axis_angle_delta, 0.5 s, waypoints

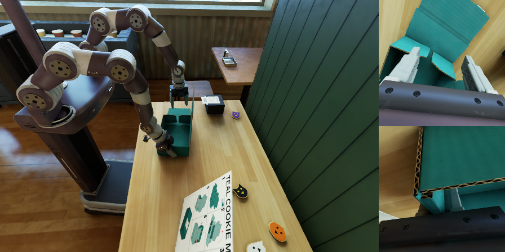R 494 -106 804, 47 1 -88, -3 100 0, 14. L 486 183 900, 1 -1 -100, 90 43 1, 75. Base. Camera 598 -668 1545, -4 72 -69, 100 9 3

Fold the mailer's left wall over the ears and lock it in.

right rotation: -0.40 -0.91 -0.10 0.2; gripper: 1.4
left position: -0.8 9.0 -3.0; rotation: -0.01 0.01 1.00 41.3
base: 0.0 0.0 0.0
